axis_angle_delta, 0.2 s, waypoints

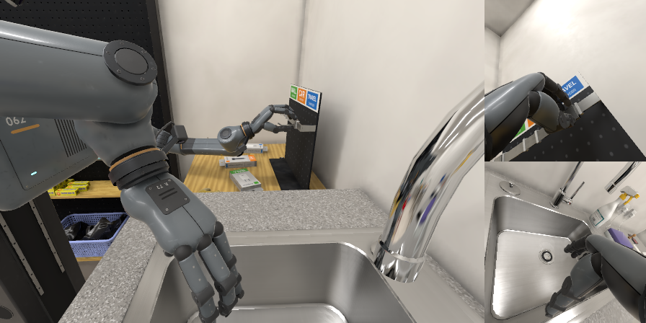R 521 -262 192, 0 0 -100, 82 -57 0, 96, tips 17 -13 122, 29 106 123, 6 107 125, -18 107 121. L 722 273 266, 97 9 -21, -21 -2 -98, 18, tips 17 -29 124, 25 -64 125, 6 -64 125, -13 -57 121. Base. Camera 593 -466 440, -5 92 -40, 100 5 0

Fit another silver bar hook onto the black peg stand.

right position: 0.0 0.0 0.0
left position: -0.4 0.0 0.0; gripper: 2.2; thumb: 0.0 0.2 0.0; index: 0.0 -0.2 0.0; middle: 0.0 -0.2 0.0; ring: 0.0 -0.3 0.0
base: 0.0 0.0 0.0
